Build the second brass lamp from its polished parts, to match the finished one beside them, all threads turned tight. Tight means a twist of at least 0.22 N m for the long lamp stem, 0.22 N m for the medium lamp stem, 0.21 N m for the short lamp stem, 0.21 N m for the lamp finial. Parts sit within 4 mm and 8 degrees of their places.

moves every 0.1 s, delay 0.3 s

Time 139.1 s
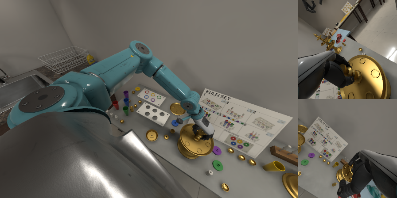C547 R631569230500600500559500581034t515513610i515581611m506543575e603540141 L568626305505600504424501565019t514471624i524438625m506435625e491544345 E548547

L496500500501543502500e521522485
L496500500501549502500e533512480
L496500501501551501500t504485496e541504476
L496500501501552501500e544500471
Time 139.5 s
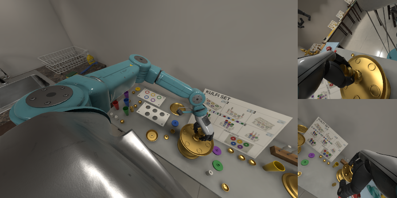C547 R631569230500600500559500581034t515513610i515581611m506543575e604540141 L568626305506600501466501594019t514471624i523438625m506435625e493557342 E548547

L496500501501552502500e545498465
L496500501502548502500e540497464
L497499502502542501500i499506499e532497468
L497499502502528501500
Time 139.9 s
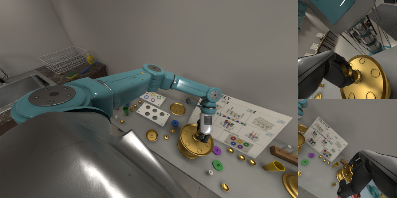C547 R631569230500600500559500581034t515513610i515581611m506543575e603540141 L568626305506600497531501595019t515472624i523439624m506436625e511558330 E548547

hold
L497499502501502501500
hold
L497500502t502484496i499504499m499510496
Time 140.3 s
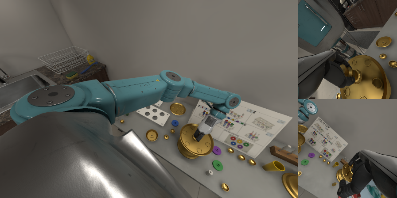C547 R631569230500600500559500581034t515513610i515581611m506543575e603540141 L568626305504600495573501568020t515473624i523439625m507437625e520557320 E548547

Lt501493498i500502499m500504498
Lt500501500i500499500m500499500
hold
Lt501501500i500498500m500498500
Lt501501500i500497500m500497500
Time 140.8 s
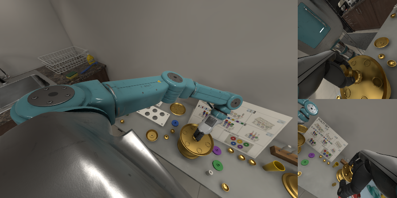C547 R631569230500600500559500581034t515513610i515581611m506543575e604540141 L568626305503600495574501568021t515474624i523439625m506437625e521557320 E548547

Lt501503500i500496500m500495500
Lt501507500i500490501m500492501
Lt500506500i501491501
Lt500502500
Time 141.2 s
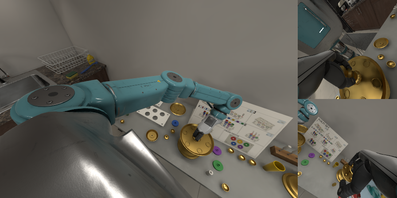C547 R631569230500600500559500581034t515513610i515581611m506543575e604540141 L567626305503600495574501568026t515476625i523436625m506434625e521557320 E548547

Lm500498500
Li500499500
hold
L500500500501497500500
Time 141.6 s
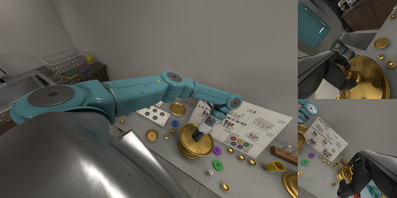C547 R631569230500600500559500581034t515513610i515581611m506543575e604540141 L567626305503600496574501568039t515481625i524427626m506426625e521557320 E548547

L501500499502491501500
L502500499502479502500
L502500499501468501500e481501521
L502500499501457501500
L502500500501448502500e462500534
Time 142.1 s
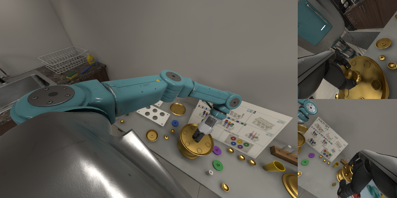C547 R631569230500600500559500581034t515513610i515581611m506543575e604540141 L568626305502600499557500582039t515481625i524427626m506426625e519558322 E548547

L501500500500443501500
L500499500500443500500e453495533
L500499499499448499500
L500499499498456499500e472483518
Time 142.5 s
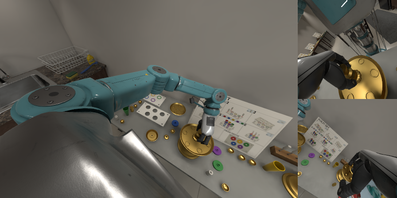C547 R631569230500600500559500581034t515513610i515581611m506543575e604540141 L568627305500600502495498600039t515481625i524427626m506426625e504558336 E548547

L500499500499460499500
L500499501500465499500
L500500499499471500500e500475504
L500500499499475500500
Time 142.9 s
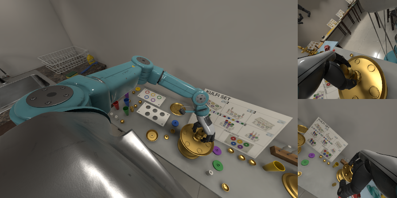C547 R631570230500600500559500581034t515513610i515581611m506543575e604540141 L568627305500600501427499569039t515481625i524427626m506426625e491551344 E548547

L499500499499476500500
L499500499499473500500
L500500500500465500500
L501500501501458500500
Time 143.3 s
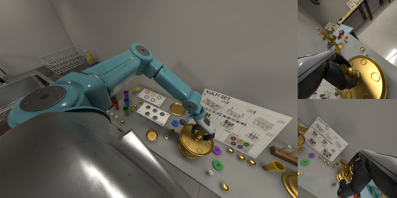C547 R631569230500600500559500581034t515513610i515581611m506543575e604540141 L568626304499600500409499541039t515481625i524427626m506426625e491544346 E548547

L502499501501451499500e504532491
L502499500500446499500
L501500501500443500500e528527478
L500500500501442500500
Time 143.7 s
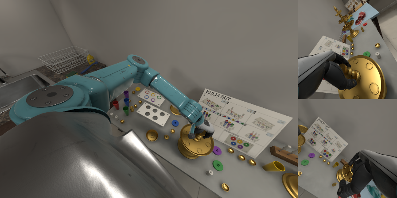C547 R631569230500600500559500581034t515513610i515581611m506543575e604540141 L568626304499600500401499483039t515481625i524427626m506426625e489557344 E548547

L500500500501447500500
L499501499501455501500e528517472
L499501499501470501500
L499500499501487501500
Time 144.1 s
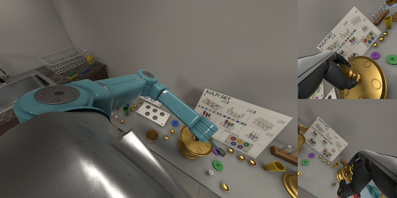C547 R631569230500600500559500581034t515513610i515581611m506543575e604540141 L568626305501600499452499412039t515481625i524427626m506426625e500569334 E548547

hold
hold
L500501500t500499500i500501500m500501500
Lt500494500i500506500m500505500
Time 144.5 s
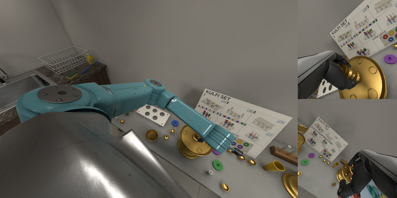C547 R631569230500600500559500581034t515513610i515581611m506543575e604540141 L568626304500600500470500405039t515481625i524427626m506426625e505571328 E548547

hold
Lt500495500i500506500m500505500
Lt500495500i500506500m500505500
Li500506500m500505500
Lt499495500i500502500m500505500
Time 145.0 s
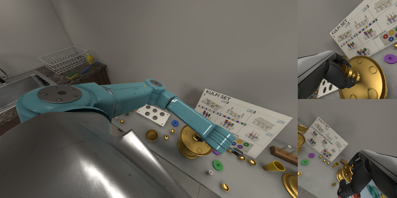C547 R631569230500600500559500581034t515513610i515581611m506543575e604540141 L568626305500600500470500405029t516476625i524432626m506431625e505571328 E548547

Lt500499499i500503499m500501499
Lt500493498i499505498m500503498
Lt501487496i499508497m500506497
Lt501484495i499509497m500507497
Lt501485496i499508498
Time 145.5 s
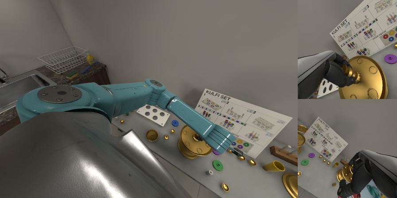C547 R631569230500600500559500581034t515513610i515581611m506543575e604540141 L568626305500600500470500405020t515471624i524437625m507435625e505571328 E548547

L500499500500502500500
L500499500499509500500m499508497
L500500500499519500500
L500500500499532500500
L500500500500544501500e474480527
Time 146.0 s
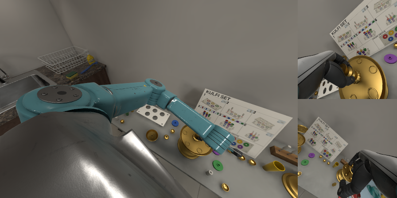C547 R631569230500600500559500581034t515513610i515581611m506543575e604540141 L568626305500600500461500408020t516471624i524437625m506435625e505571329 E548547

L500500500500551501500
L500500500499553501500e470475525
L500500500499553501500
L500500499499553501500e485468515
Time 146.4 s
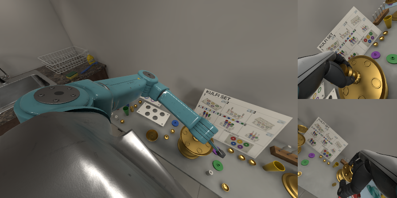C547 R631569230500600500559500581034t515513610i515581611m506543575e604540141 L568626305500600501413500452020t515471624i524437625m506435625e495564339 E548547

L500500499499545500500
L500500499499532500500
L500500499499525501500e512471500
L500500499499523501500e520465496
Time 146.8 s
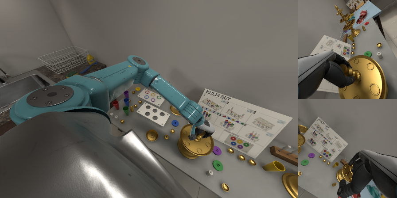C547 R631569230500600500559500581034t515513610i515581611m506543575e604540141 L568627304500600501401500514020t515471624i524438625m506435625e488552346 E548547

L500500499500522501500
L501500500501521501500e510492496
L501500500501521500500e498519500
L500500499500522500500e492532501
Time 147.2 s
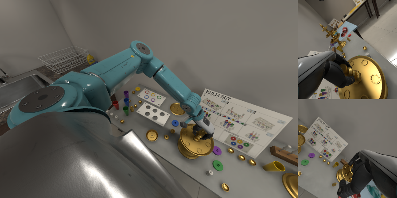C547 R631569230500600500559500581034t515513610i515581611m506543575e604540141 L568626305500600500414500551020t515471624i524438625m506435625e494539345 E548547

L500500499500522501500e495532498
L501500499500525501500e501530494
L500500500501536501500
L500500500501547501500
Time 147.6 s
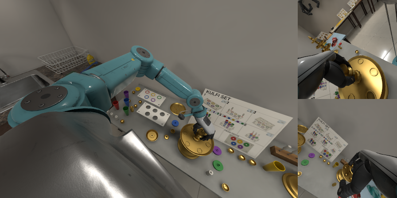C547 R631569230500600500559500581034t515513610i515581611m506543575e604540141 L568626304500600500435500576020t516471624i524438625m506436625e492549344 E548547

L500500499500552501500
L500500499500553500500
L500500499501554500500
L500500499501553501500
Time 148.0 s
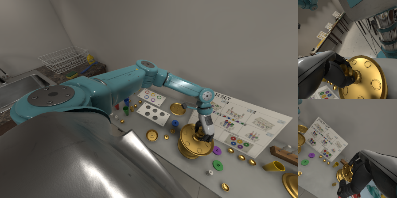C547 R631569229500600500559500581034t515513610i515581611m506543575e604540141 L568626305500600500487500599020t516471624i524438625m506436625e502558337 E548547

L500500499501547501500e538494461
L500499499502539500500
L500499499502523500500
hold
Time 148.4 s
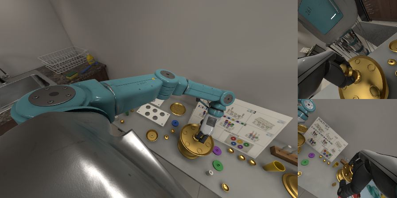C547 R631569230500600500559500581034t515513610i515581611m506543575e604540141 L568626305500600499564501577020t516471624i524438625m506436625e519558321 E548547

L500499499501502501500
hold
L500499499501500500500
hold
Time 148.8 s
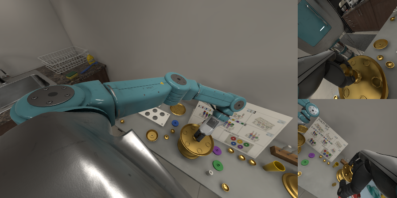C547 R631569230500600500559500581034t515513610i515581611m506543575e604540141 L568626304500600500574500567020t517471624i524438625m506436625e523557316 E548547

hold
Lt499489497i499505499m500505498
Lt500496499i500502499m500502499
Lt500501500i500499500m500499500
Lt500501500i500499500m500498500
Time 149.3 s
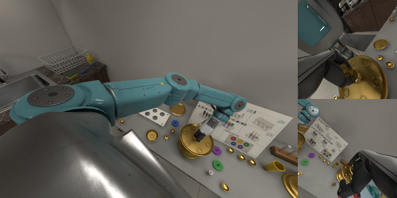C547 R631569230500600500559500581034t515513610i515581611m506543575e604540141 L568626304500600500574500567021t517473624i524437625m506436625e523557316 E548547

Lt500502500i500498500m500497500
L499500500t500502500i500498500m500497500
Lt499505500i500492500m500494500
Lt498507500i500491500m500494500
Lm500495500
Lt499502500
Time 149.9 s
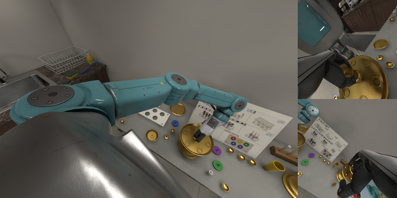C547 R631569230500600500559500581034t515513610i515581611m506543575e604540141 L568626304500600500574500567029t517476624i524433625m506431625e523557317 E548547

L500500500500499500500
L500500500500495500500
L500500500500488500500
L500501501500476500500
